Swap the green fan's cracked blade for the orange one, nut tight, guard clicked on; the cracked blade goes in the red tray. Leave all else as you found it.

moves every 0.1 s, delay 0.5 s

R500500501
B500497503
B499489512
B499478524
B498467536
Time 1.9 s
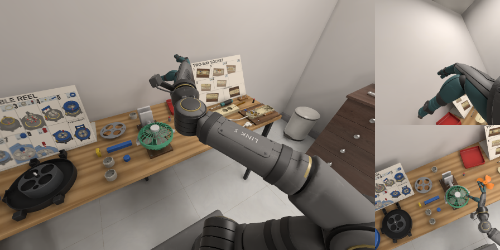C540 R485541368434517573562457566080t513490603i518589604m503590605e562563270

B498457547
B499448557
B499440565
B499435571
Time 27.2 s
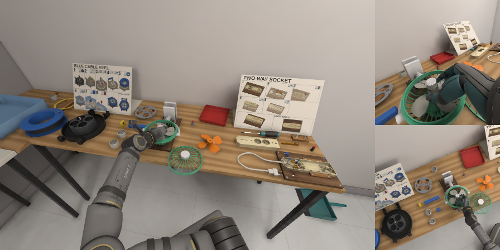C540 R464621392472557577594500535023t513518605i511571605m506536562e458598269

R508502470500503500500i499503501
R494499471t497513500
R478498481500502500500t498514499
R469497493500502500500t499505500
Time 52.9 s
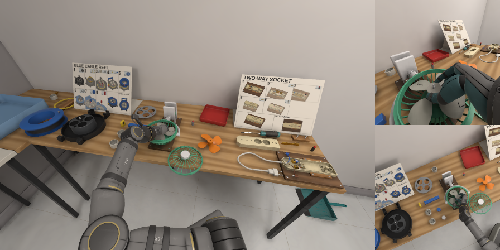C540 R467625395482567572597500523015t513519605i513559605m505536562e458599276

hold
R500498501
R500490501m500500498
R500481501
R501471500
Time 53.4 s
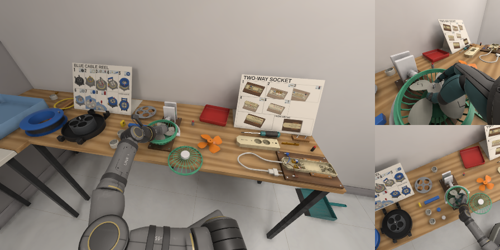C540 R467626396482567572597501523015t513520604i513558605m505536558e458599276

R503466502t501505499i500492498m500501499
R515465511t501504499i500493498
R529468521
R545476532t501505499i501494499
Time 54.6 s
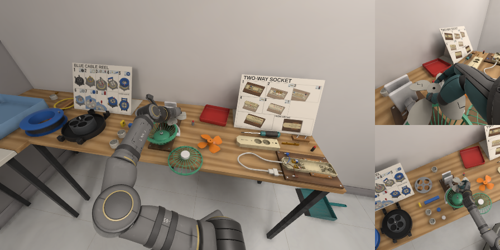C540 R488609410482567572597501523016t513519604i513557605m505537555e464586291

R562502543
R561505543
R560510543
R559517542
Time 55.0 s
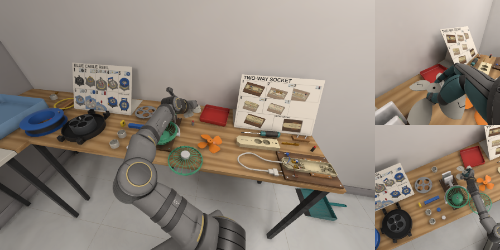C540 R506609424482567572597501523015t513520604i513557605m505537554e472582306

R556526540
R549538536
R541548529
R528550520500500500500
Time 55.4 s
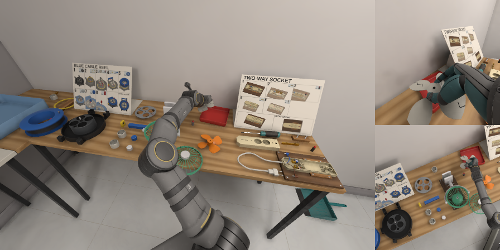C540 R525610437482567572597501523014t513520604i513557605m505537553e485582321

R517545512
R507531505t501510498i502489498
Rt501506499i501494499
Rt501505499i501495499
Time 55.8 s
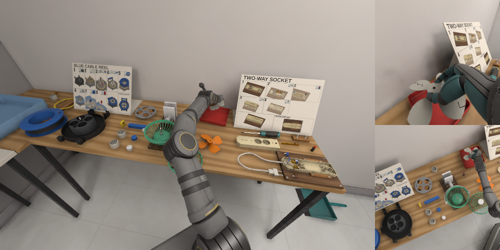C540 R542620449482567572597500523014t513520604i513557605m505537553e498589333

Rm500500501
R500500500t500505499
hold
R500501500
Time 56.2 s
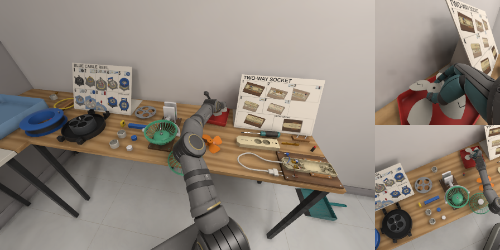C540 R546631452483567572597500523015t513520604i513557605m505537553e502595337

R499508499
R497516497
R497522497
R498523498
R499521499
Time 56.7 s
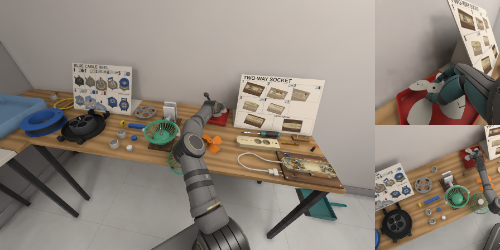C540 R546632452482567572597500523015t513519604i513557605m505537554e502595337

R500517500
R500510500
hold
hold
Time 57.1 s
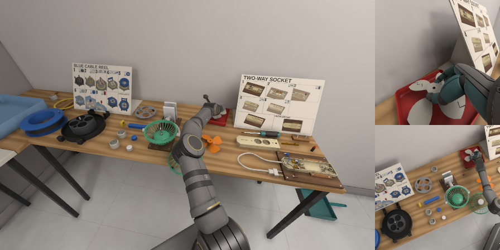C540 R545636451482567572597500523015t513519604i513557605m505537554e500597337

hold
hold
Rt500503500i500497500
R500499500t499500500i499500500
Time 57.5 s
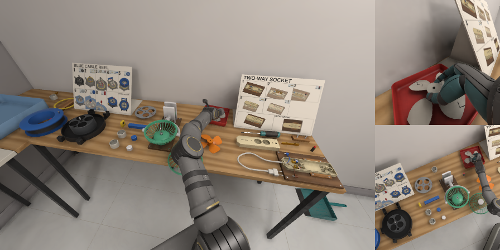C540 R545642451482567572597500523015t513519604i513557605m505537554e500599337

Rt500499500i500501500
R500499500t500498500i500502500
Rt500498500i500502500
R500497500t500497500i500503500
R500487499t500492500i500509500m500499503
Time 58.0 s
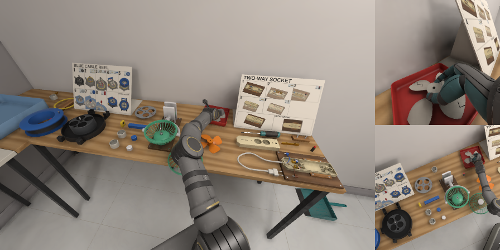C540 R545642451482567572597500523016t513519604i513558606m505537554e500599337

R499476495i500509500m500500505
R497468481500501500500m500499506
R493467464500502500500m500500505
R490473448500503500500
R488482438500503500500i500501500m500500502
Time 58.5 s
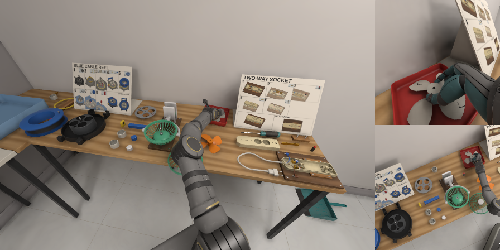C540 R545641451482567572597500523020t513516604i513561606m505537554e500598337

R487490434500503500500
R487496432499503500500m500500501
R487500431499503500500
R487502431499503500500
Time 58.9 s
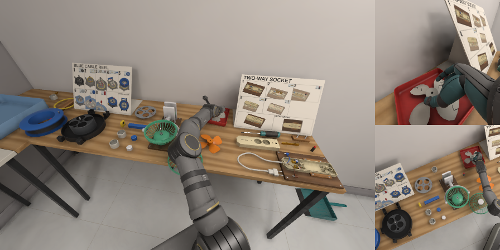C540 R544632445483567573598500522030t513510604i513569606m505536561e494587331

R487504431499503500500
R487507432499503500500
R487512433500503500500
R488517437500503500500
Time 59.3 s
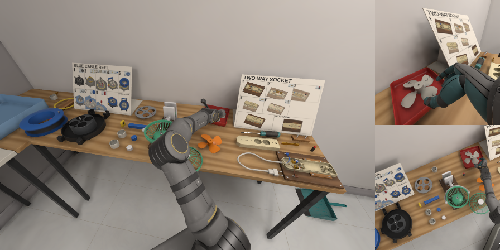C540 R540628425486566573598500519031t513509604i513569606m505536562e486575315

R491522450500503500500
R494524465
R497519481
hold
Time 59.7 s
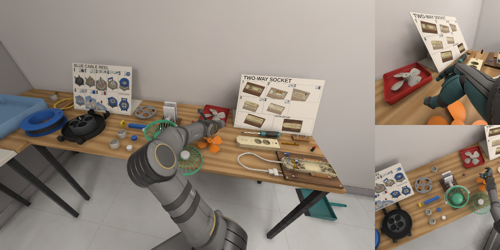C540 R536629404488567573599500516031t513509604i513569606m505536562e479569299

hold
hold
hold
R499503504t500503500i500498500
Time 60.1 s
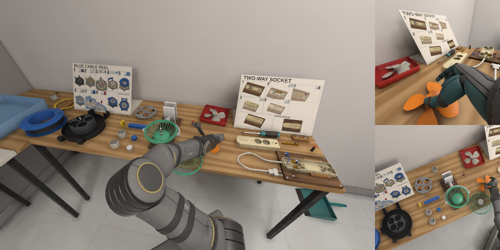C540 R533636388490566574599500514031t513509604i513569606m505536562e476569290

R498507508t500505500i500496500
R497510512t500505500i500496500
R497511513t500505500i500495500
R496511513t500504500i500495500
R496510511t500504500i500494500
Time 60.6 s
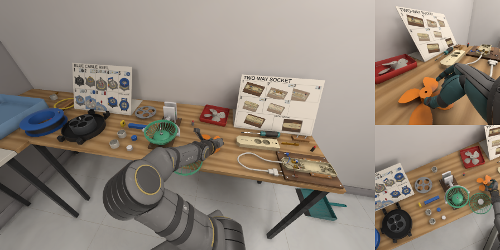C540 R532638387490567574599500513031t513509604i513569606m505536562e476569290

R497507508t500504500i500494500
R499504505t500504500i500494500
Rt500504500i500494500
Rt499500500i500498500
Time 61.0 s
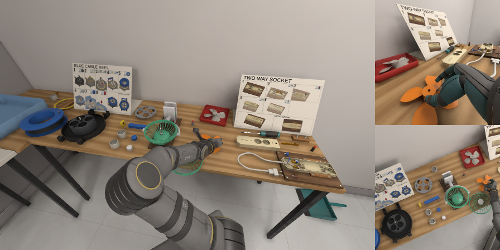C540 R531641390490567574599500513023t513514604i513565606m505536562e475571294

Rt500505499i501494498m500500499
Rt500509498i501490497m500500497
Rt501513497i502488496
Ri501490497m500500497
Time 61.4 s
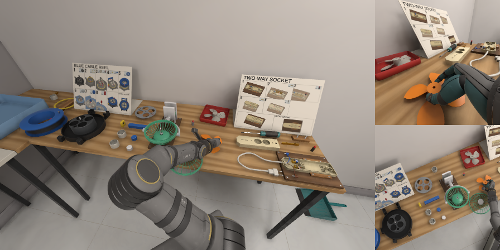C540 R531643393490567574599500513017t513518605i513559606m505536562e474573296

Rt501513497i501489497m500500497
Ri501489497
R500497500t501513497i501488497m500500497
R499485500
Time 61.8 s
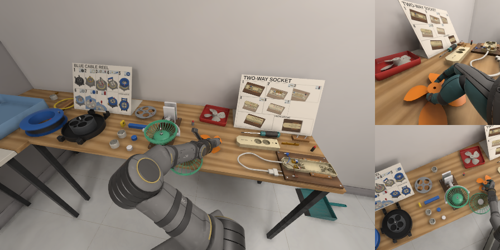C540 R531643393490567574599500513015t513519604i513556605m505537560e474573296

R498469500m500500497
R493452501
R485441501
R473439502m500501498
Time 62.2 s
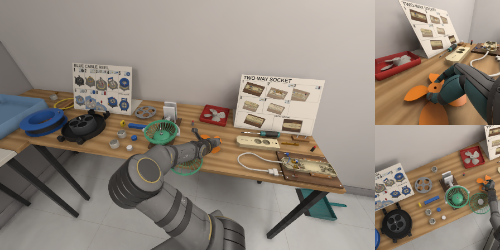C540 R531643393490567574599500513014t513520604i513556605m505537557e474573296

R460443502e474532472
R448454503
R438465504
R432478504
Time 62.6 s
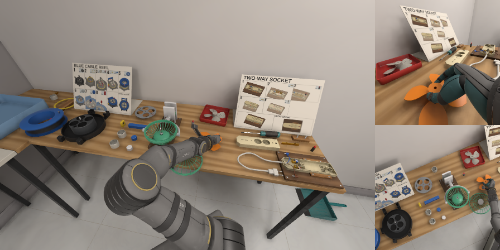C540 R529634393490567574599500513014t513520604i512556605m505537554e471574290

R429487504
R428495504
R428498504
R428501504
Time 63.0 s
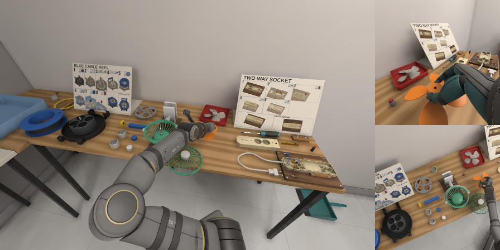C540 R517616393490567574599500513014t513520604i512556605m505538553e463584281

R429504504
R438507504
R451510503
R469508502
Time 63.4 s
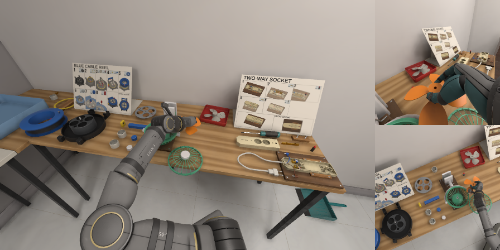C540 R495612395490567574599500513014t513520604i512556605m505538553e459595278

hold
hold
hold
hold
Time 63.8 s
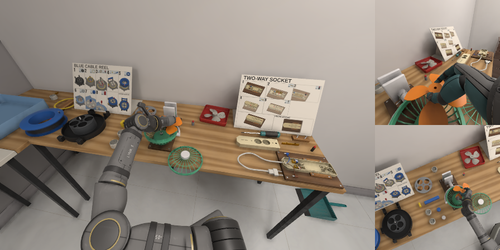C540 R474613396491567574599500513014t513520604i512556605m505538553e458601280

R501502501499500499500
R501505502499500498500
R501509502499500497500
R500513501
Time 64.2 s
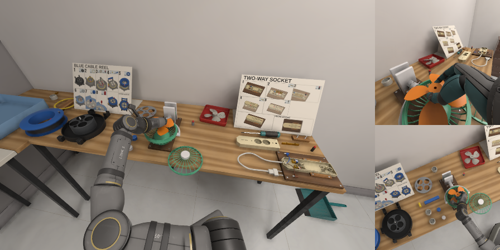C540 R468615396490567574599500513014t513520604i512556605m505538553e457602280

R500518501
R500522500
R501523501
R501520500
R501514500
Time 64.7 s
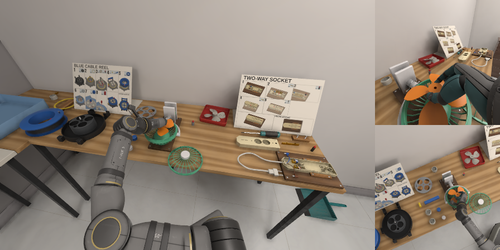C540 R468617396492567573599498513014t513520604i512556605m505538553e457603281

hold
hold
hold
hold
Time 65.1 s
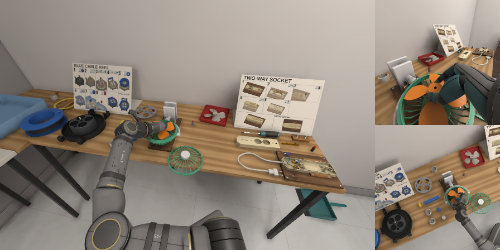C540 R468623396492568573599497513014t513520604i512556605m505538553e457607280

Rt500506499i501494499
R500499501t499500500i500499500
Rt500499500i500501500
R501498501t500498500i500501500
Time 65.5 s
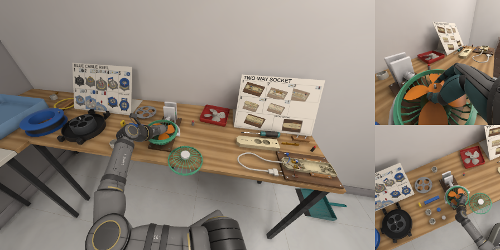C540 R468626396492568573599497513014t513520604i512556605m505538553e457607280

Rt500498500i500502500
R501497500t500497500i500503500
R499488500t500492500i500509500m500499504
R495478498501499501500t500494500i500509500m500500505e501493498
R481472491502497501500t500495500m500500505e500494495
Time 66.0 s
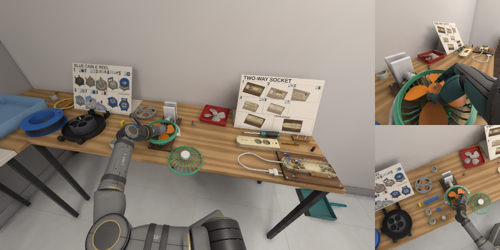C540 R468626396492568573599497513017t513518604i512558605m505538553e457607280

R466474484503496501500m500500505
R451481477503495502500m500500505
R444490474503494502500m500499504
R441499473504494502500
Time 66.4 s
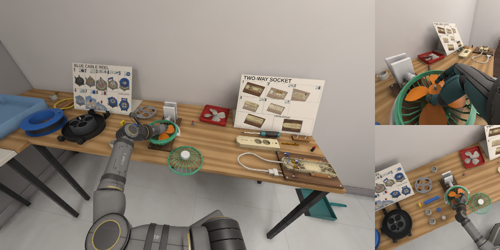C540 R467623396492567573599497514026t513513604i512565605m505537555e457606280

R441508473504493502500m500500501
R446521475504493502500
R452534478504493502500
R463547483504493502500
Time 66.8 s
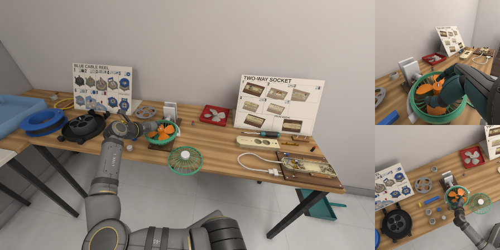C540 R454616390487565575598499518029t513511604i512568605m505537561e457606275

R474554488504493502500e502535486
R485552493503494502500
R493543497
R497527499501497501500
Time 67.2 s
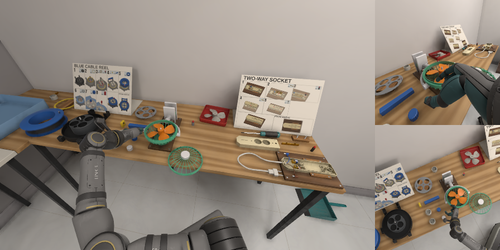C540 R436621382480561577597499525029t513511604i512568605m505537562e457610270

R500514500
hold
hold
R501500501
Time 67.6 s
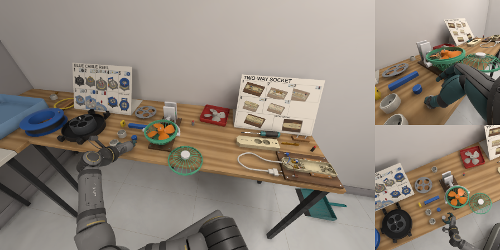C540 R429636379474558578595500532029t513511604i512568605m505537562e457620266

hold
hold
hold
R499505505t500505500i500495500
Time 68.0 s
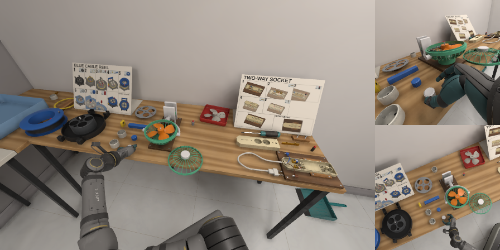C540 R429640379473557577594500533029t513511604i512568605m505537562e458622266

R497510510
R496514514t500505500i500495500
R497514514t500504500i501494500
R498510510t500504500i501494500
R499506506t500504500i500494500
Rt500504500i500495500
Rt500504500i500495500
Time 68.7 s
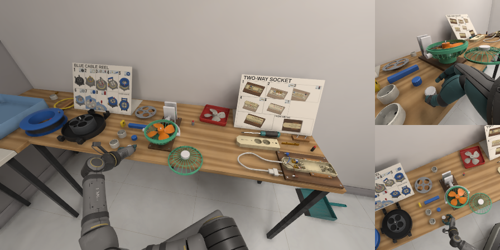C540 R428642381473557577594500533023t513515604i512564605m505537562e457622268

Rt499500500i500498500
Rt500505499i501494498m500500499
Rt500510498i501489497m500500497
Rt501514497i502487496
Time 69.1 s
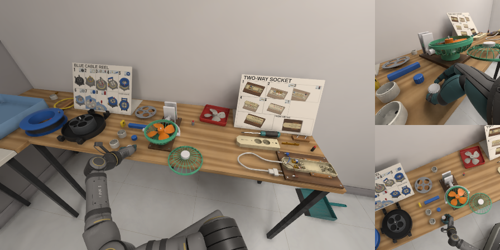C540 R428645384473557577594500533016t513518604i513558606m505537562e457624271

Rm500500497
Rt501515496i502487496m500500497
hold
Rm500500497
R500497501t501513497
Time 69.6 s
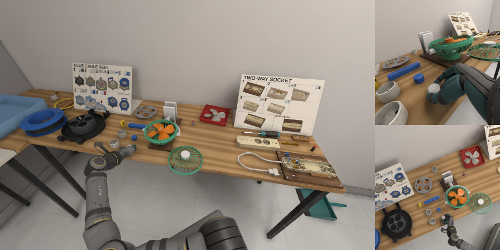C540 R427645384473557577594500533014t513519604i513555605m505537561e457624271

R501486501
R502472501500501500500t501514497m500500498
R505456501500502500500
R509445503500503500500
R517440505500503500500m500501498
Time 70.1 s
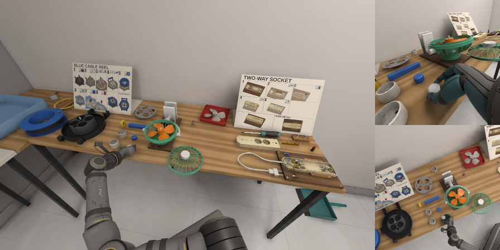C540 R427645384473557577594500533013t513520604i513555605m505537556e457623271

R525441508500503500500e500474502
R537450511500503500500
R548461514500504500500
R556475517
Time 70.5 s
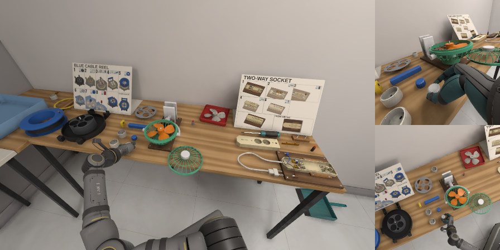C540 R428636384474557578595500532013t513520604i513555605m506537554e457618271

R561487518500504500500
R563496519
R562502518500504500500
R554507516
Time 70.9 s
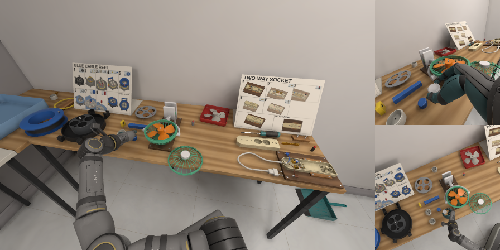C540 R436619386476557578596500529014t513520604i513555605m505538553e457610272

R542510512
R527508508
R514505504
hold
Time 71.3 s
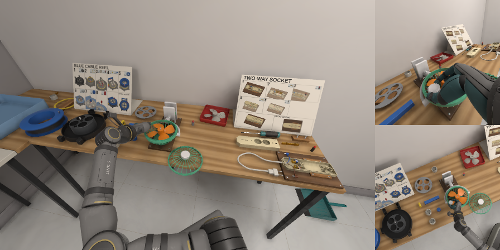C540 R454615392479557579597500526014t513520604i513555605m505538553e457606272

hold
hold
hold
R500501500
